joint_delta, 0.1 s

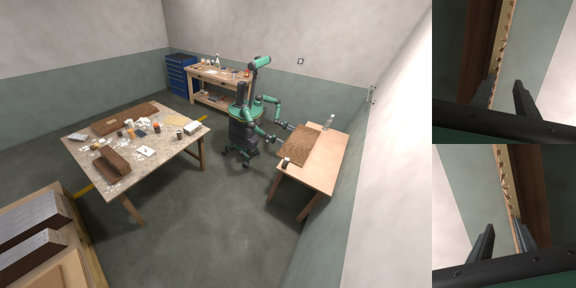R joints 46 98 45 104 145 74 42, 660 -203 803, 100 -1 -4, -4 0 -100, 35. L joints 48 100 47 104 143 71 40, 661 199 802, 100 -1 -4, 4 0 100, 35. Torso joints 593. Base. Camera 941 -1883 2123, -47 58 -67, 77 63 0

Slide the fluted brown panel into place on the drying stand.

R477505517443513461512500 L473506519440513463513500
